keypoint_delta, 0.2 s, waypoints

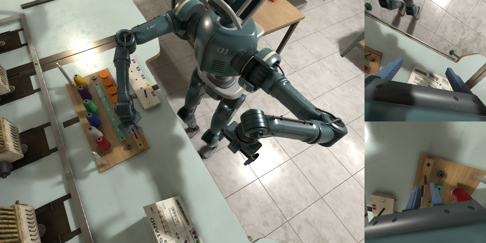R -218 938 428, 0 100 0, -54 0 -84, 26. L 201 683 240, 0 100 0, 68 0 -74, 110. Base. Camera 1068, 2 89 46, 100 -3 0

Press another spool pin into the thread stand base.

R500504501500500498500500498 L500501500 B500500500
